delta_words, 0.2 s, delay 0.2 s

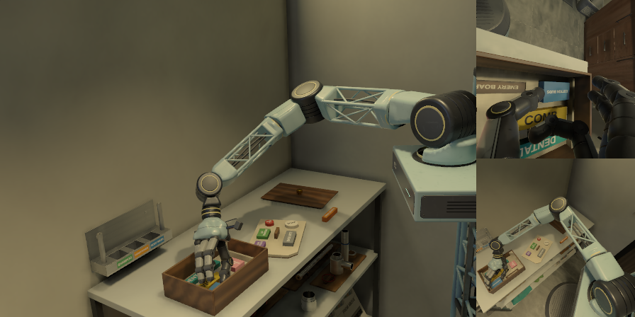R -112 775 1268, 6 77 -64, -50 -53 -68, 84, tips 0 -33 176, 30 76 178, 0 74 178, -30 -25 119. Camera 838, -2 31 95, 100 6 0

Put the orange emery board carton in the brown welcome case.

R right 3 up 16 away 4 close 1t500500500i500500500m500500500r500500501
